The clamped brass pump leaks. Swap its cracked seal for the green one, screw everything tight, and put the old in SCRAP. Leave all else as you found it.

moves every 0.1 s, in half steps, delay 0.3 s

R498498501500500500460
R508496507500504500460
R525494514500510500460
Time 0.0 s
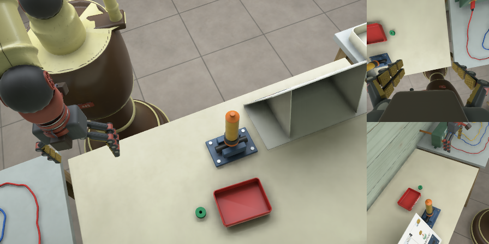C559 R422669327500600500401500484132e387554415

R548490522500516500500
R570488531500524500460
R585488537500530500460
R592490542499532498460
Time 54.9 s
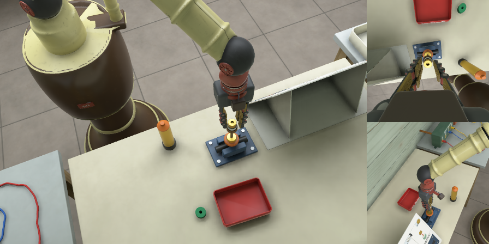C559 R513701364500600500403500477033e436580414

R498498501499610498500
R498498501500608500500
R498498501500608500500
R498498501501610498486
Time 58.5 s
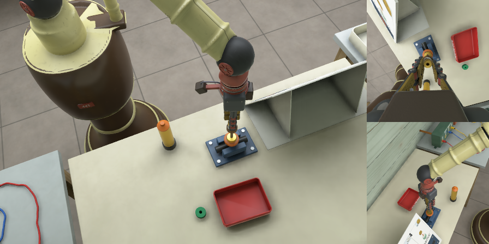C559 R513701364500600500507500400023e436580414

R497498503500390500500
R497498503498390499500
R497498503498392499500
R497498503499392502500
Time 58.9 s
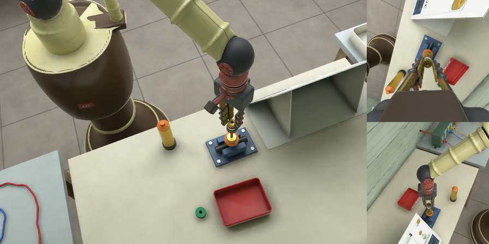C559 R513701364500600500579500439023e436580414

R498498501499390502500
R498498501500390500500
R498498501500398500515
R498498501500436500509
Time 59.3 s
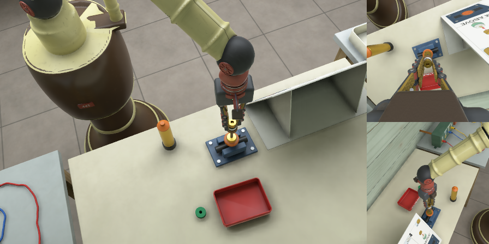C559 R513701364500600500599500517023e436580414

R498498501500478500500
hold
hold
hold
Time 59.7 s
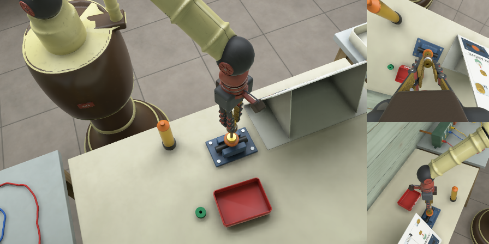C559 R513701364500600500572500569024e436580414

hold
hold
R497498503500546500500
R497498503500592500500
R498498501500608500500
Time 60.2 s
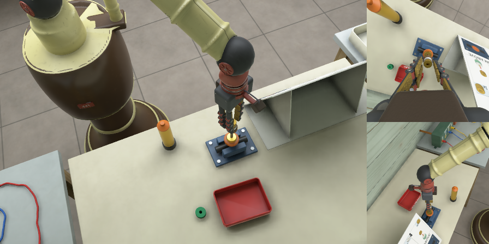C559 R513701364500600500572500569033e436580414

R498496501500610500500
R498498501498610499500
R498498501498610499500
R498498501501608498500
